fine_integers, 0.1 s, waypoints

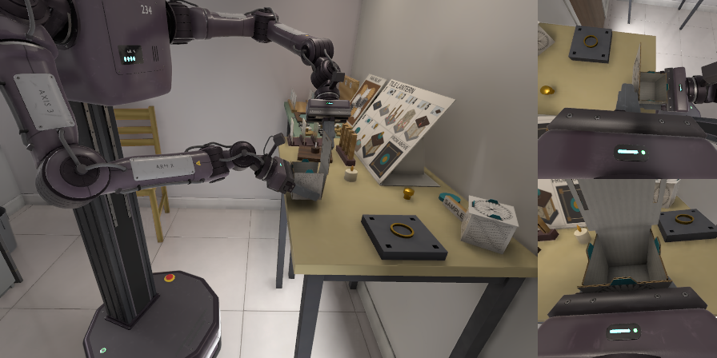R 562 90 942, 84 34 -42, 38 -92 0, 77. L 590 132 1057, 25 -62 -74, -93 -37 0, 0. Base. Camera 674 -575 1299, -30 84 -45, 94 35 3
56220,8980,94179,-24410,-4849,-15538,7659,58974,13182,105663,21609,-14600,8301,0,0,0,0

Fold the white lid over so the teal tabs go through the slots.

56777,9065,92584,-24441,-4682,-15537,7543,56937,11729,103657,21587,-14595,8285,293,-1,-25,2
